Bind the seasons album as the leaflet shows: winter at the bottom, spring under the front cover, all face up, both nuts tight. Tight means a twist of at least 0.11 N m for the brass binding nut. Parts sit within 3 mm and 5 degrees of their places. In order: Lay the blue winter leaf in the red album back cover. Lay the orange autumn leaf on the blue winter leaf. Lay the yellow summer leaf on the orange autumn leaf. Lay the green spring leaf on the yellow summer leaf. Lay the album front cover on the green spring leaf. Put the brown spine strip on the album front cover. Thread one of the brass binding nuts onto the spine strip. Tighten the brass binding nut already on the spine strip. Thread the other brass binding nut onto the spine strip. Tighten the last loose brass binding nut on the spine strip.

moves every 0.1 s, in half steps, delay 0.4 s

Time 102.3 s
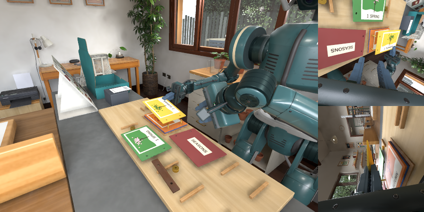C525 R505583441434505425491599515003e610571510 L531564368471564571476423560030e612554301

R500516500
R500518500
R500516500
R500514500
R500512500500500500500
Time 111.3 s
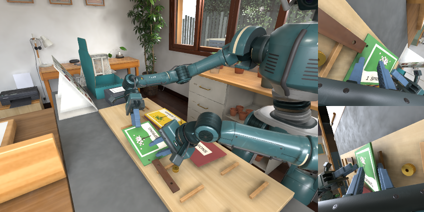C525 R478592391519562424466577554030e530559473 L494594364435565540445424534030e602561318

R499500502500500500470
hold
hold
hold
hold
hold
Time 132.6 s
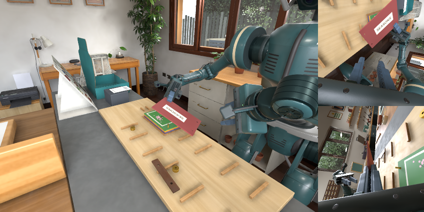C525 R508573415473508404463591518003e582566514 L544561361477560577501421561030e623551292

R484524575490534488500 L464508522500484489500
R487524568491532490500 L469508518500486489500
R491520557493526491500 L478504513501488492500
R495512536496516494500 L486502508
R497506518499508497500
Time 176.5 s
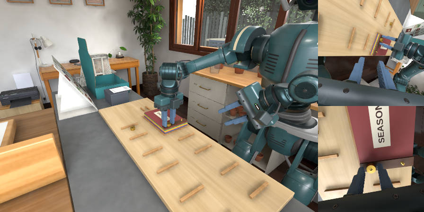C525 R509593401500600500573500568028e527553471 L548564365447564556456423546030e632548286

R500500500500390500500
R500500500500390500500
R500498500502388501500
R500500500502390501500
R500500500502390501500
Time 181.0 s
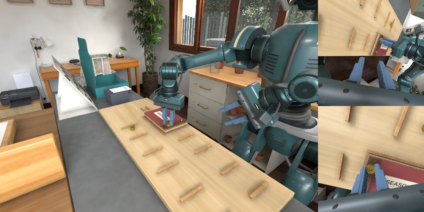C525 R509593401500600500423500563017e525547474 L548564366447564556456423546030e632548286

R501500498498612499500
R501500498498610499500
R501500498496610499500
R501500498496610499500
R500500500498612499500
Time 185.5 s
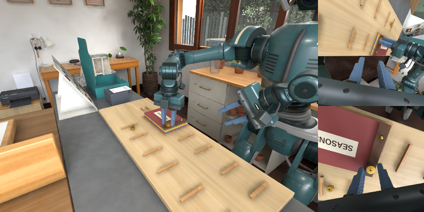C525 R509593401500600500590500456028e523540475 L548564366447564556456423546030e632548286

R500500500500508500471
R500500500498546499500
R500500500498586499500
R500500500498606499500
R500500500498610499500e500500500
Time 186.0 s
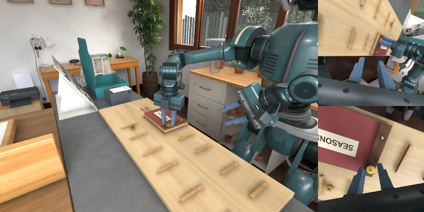C525 R509592401500600500590500455027e523540475 L548564366447564556456423546030e632548286

R500500500498610499500
R500500500498610499500
R500500500498612499500
R500500500498610499500
R500500500498610499500
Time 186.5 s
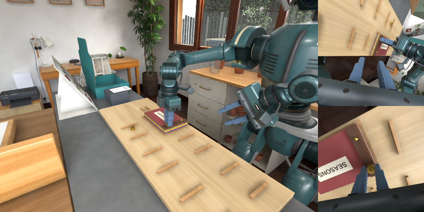C525 R509593401500600500519500402017e523541475 L548564365447564556456423546030e632548286

R500500500498610499500
R500500500498612499500
R500500500498612499500
R500500500498610499500
R502500501498610499500
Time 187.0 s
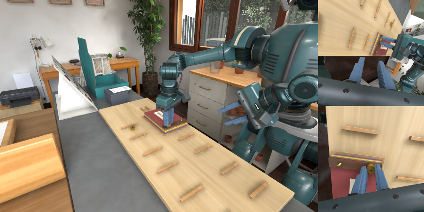C525 R509593401500600500427500432017e524543474 L548564365447564556456423546030e632548286

R502500501498612499500
R502500501498612499500
R502500501498608499500
R502500501498610499500
R502500501499612497500
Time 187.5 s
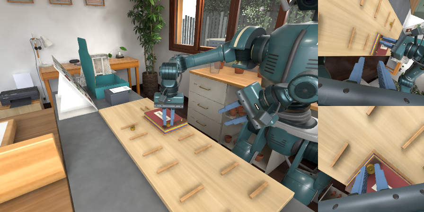C525 R509593401500600500404500528017e524546474 L548564365447564556456423546030e632548286

R502500501499610497500
R502500501499610497500
R503500499498610499500
R503500499498612499500
R503500499499610497500
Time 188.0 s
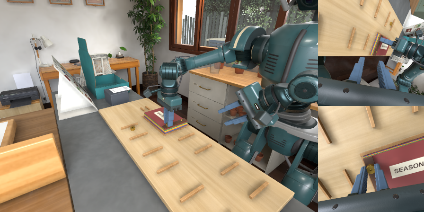C525 R509593401500600500472500596017e525549473 L548564365447564556456423546030e632548286

R503500499499612497500
R503500499498606499500
R503500499498582499500
R503500499498554499500
R503500499498540499500
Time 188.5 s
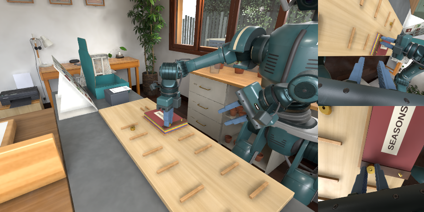C525 R509593401500600500559500581017e526552472 L548564366447564556456423546030e632548286

R503500499498538499500
R503500499498536499500
R503500499501534498500
R503500499501522498500
hold
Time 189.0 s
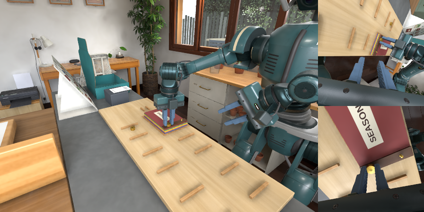C525 R509593401499600500595501533017e527554472 L548564366447564556456423546030e632548286

hold
R503500499500458500511
R503500499500414500500
R500498500500396500500
R498500499500396500500
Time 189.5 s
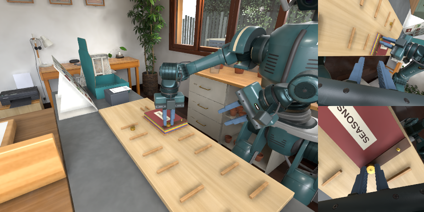C525 R509593401500600500599500513017e527555471 L548564366447564556456423546030e632548286

R498500499502396501500
R500500500502396501500
R500500500500396500500
R499500502500396500500
R499500502501396503500
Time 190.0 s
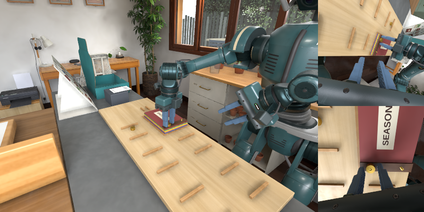C525 R509593401500600500552500585028e526552472 L548564366447564556456423546030e632548286

R500500500501396503500
R500498500500396500500
R500500500500396500500
R500500500502396501500
R500500500502402501500
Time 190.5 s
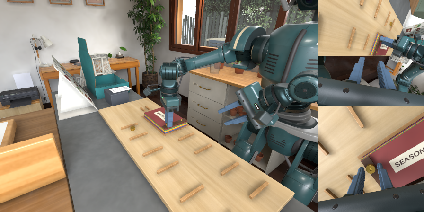C525 R509593401499600500460500592028e525549473 L548564366447564556456423546030e632548286

R500500500500438500500
R500500500
R500500500500496500500
hold
hold
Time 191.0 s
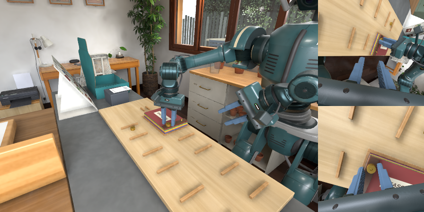C525 R509593401500600500405500532028e525546474 L548564365447564556456423546030e632548286

R501500498500544500471
R501500498498586499500
R500500500498604499500
R502500501498606499500
R502500501501608498500
R500500500500482500500
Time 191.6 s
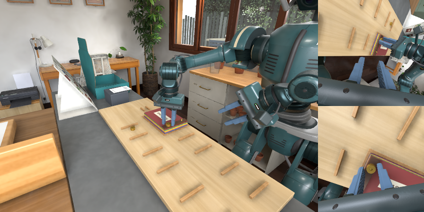C525 R509593401500600500409500541024e525546474 L548564366447564556456423546030e632548286

hold
hold
hold
hold
R500500500500500500522
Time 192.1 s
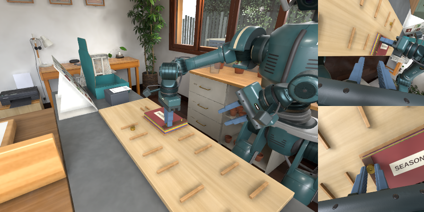C525 R509593401500600500443500582017e525548474 L548564366447564556456423546030e632548286

hold
hold
hold
hold
hold
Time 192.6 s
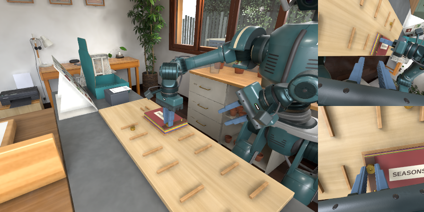C525 R509593401500600500440500580022e525548474 L548564366447564556456423546030e632548286

R500498500
R500492500
R500484500
R496476500500496500500
R491472501500490500500
R482482502500480500500
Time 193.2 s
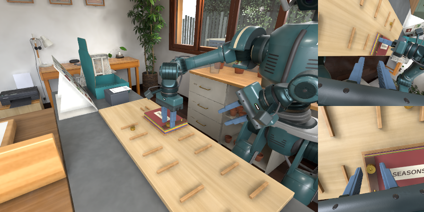C525 R509592401500600500440500580039e525548474 L548564366447564556456423546030e632548286

R473492503500470500500
R469500503502464501500
R467500502502462501500
R466500504500462500500
R466500504500462500500
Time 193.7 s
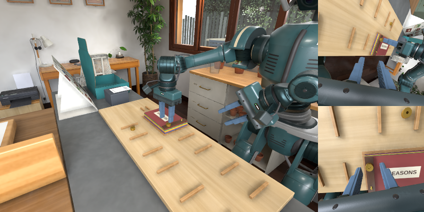C525 R506587402500600499431500573039e524546473 L548564366447564556456423546030e632548286

R466500504500462500500
R465500502500460500500
R467500502500462500500
R466500504501462503500
R464498504501460503500
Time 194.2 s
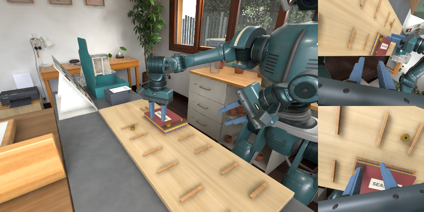C525 R496587403500600500409500542039e523544471 L548564366447564556456423546030e632548286

R465498502500462500500
R467500502500462500500
R466500504500462500500
R466500504500462500500
R466500504500462500500
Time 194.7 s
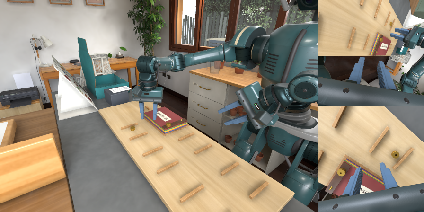C525 R487587403500600500400500507039e522542469 L548564366447564556456423546030e632548286

R466498504501460503500
R467500502501462503500
R467514502500462500500
R467526502500464500500
R473532503500472500500
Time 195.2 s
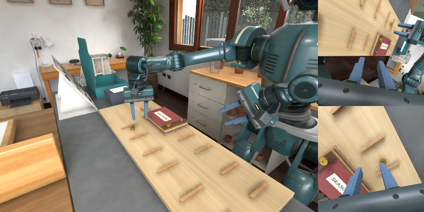C525 R479587404501600500403501475039e521540466 L548564366447564556456423546030e632548286

R482530502499482502500
R493518502499490502500
R498508499
hold
hold
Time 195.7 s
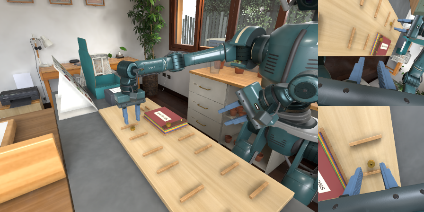C525 R471593405501600500415501447039e520540461 L548564366447564556456423546030e632548286

hold
R502506501
R504514501
R504524501
R502528501
R501522498
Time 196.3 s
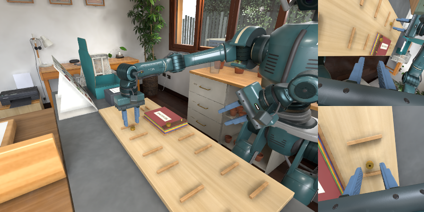C525 R470594405500600499417500445039e520541461 L548564366447564556456423546030e632548286

R501514498
hold
hold
R500500500
hold
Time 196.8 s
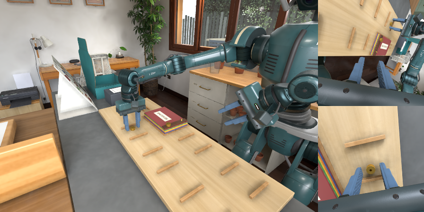C525 R471600405500600500417500445039e521543461 L548564366447564556456423546030e632548286

R500500500500500500460
hold
hold
hold
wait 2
R500496500
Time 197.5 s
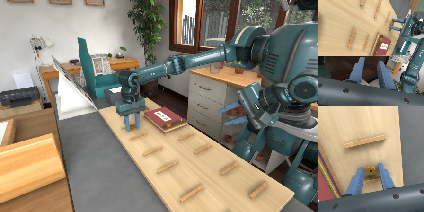C525 R471601405500600500417500445028e521543461 L548564366447564556456423546030e632548286

R504476501
R510454502500498500500
R534446507500492500500
R560450512500488500500
R586470516501484498500
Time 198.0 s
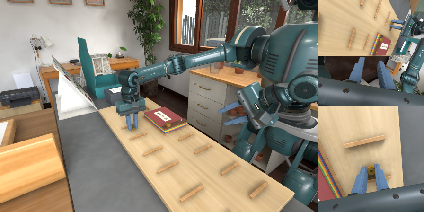C525 R471599405500600500417500445017e521543462 L548564366447564556456423546030e632548286

R602490518503480499500
R609502518501478498500
R609504518501476498500
R609504518501476498500
R607502517501478498500
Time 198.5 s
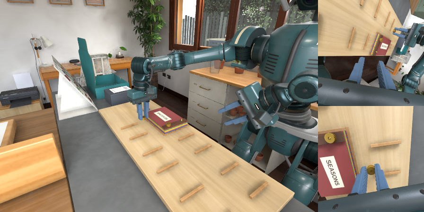C525 R486589408499600500423499437017e522540471 L548564366447564556456423546030e632548286

R589502513501484498500
R563502509501488498500
R535504505
R514502503
hold
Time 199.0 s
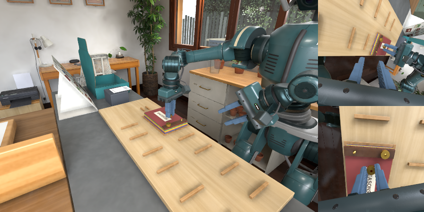C525 R515588412499600500438499422017e528540486 L548564366447564556456423546030e632548286

R500500500500498500500
hold
hold
R508500495
R515502489
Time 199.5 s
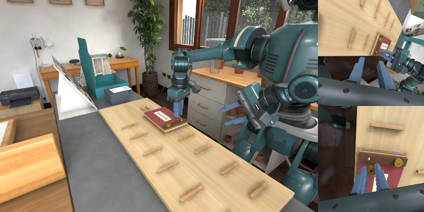C525 R520589413500600500441500420017e528540487 L548564366447564556456423546030e632548286

R520504486
R520504488
R512506492
R503508497
R501510498
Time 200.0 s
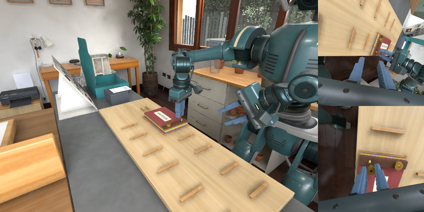C525 R522589412500600500441500419017e528540486 L548564366447564556456423546030e632548286

R500510500
R500510500
R500508500
hold
hold
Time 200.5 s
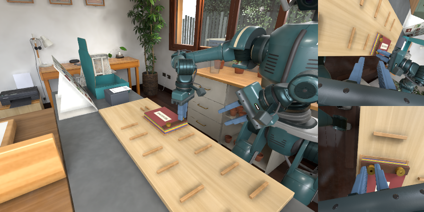C525 R524591410500600500441500419017e528542485 L548564366447564556456423546030e632548286

R500504500498542499500
R500504500498584499500
R502504501499604497500
R502504501499604497500
R504504500501604498500
R504504500501604498500
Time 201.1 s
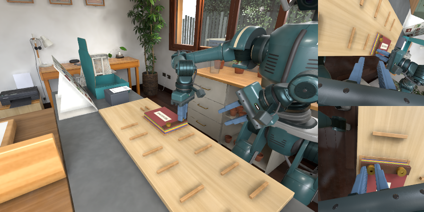C525 R524592410500600500426500433017e528543485 L548564366447564556456423546030e632548286

R506504500499604497500
R506504500499604497500
R509504499499604497500
R509504499499604497500e501504498
R510504497499604497500
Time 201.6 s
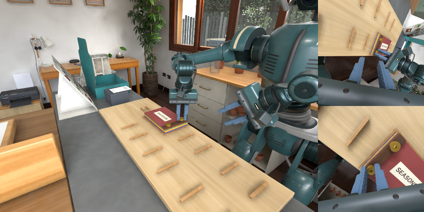C525 R523592410499600500402499522017e528545484 L548564366447564556456423546030e632548286

R510504497497602497500
R510504495497604497500
R510504495497604497500
R511504494497604497500
R511504494495602496500
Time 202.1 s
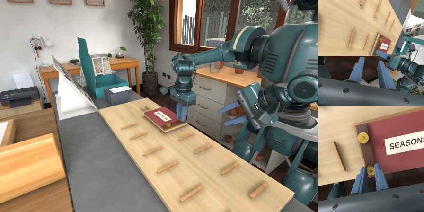C525 R523592410499600501452499588017e529546484 L548564366447564556456423546030e632548286

R510504491495602496500
R510504491495604496500
R508504490495602496500
R508504490495596496500
R506502490496562499500
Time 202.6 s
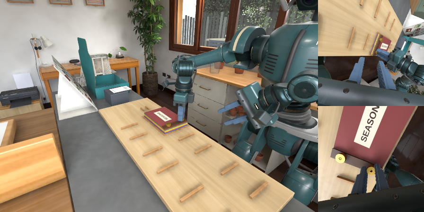C525 R523592411498600501544500590017e529548484 L548564366447564556456423546030e632548286

R506502490496524499500
hold
hold
R501500498500500500500
hold
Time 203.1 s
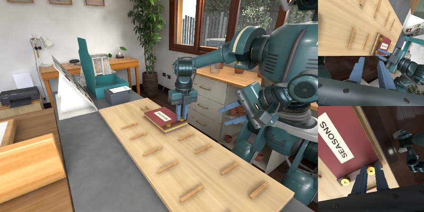C525 R523592411499600501596500527017e530551483 L548564366447564556456423546030e632548286

hold
hold
R500500500500500500500
hold
hold
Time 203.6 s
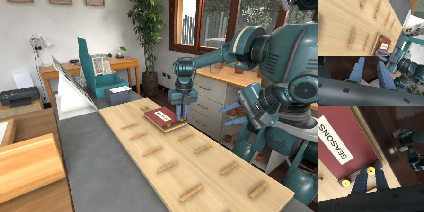C525 R523592411499600502596500526017e530551483 L548564365447564556456423546030e632548286

hold
R501500498498492499511
R502502494496454499500
R505502491498412499500
R503500493500394500500
R501500496502390501500
R500500500502390501500
R499500502500390500500
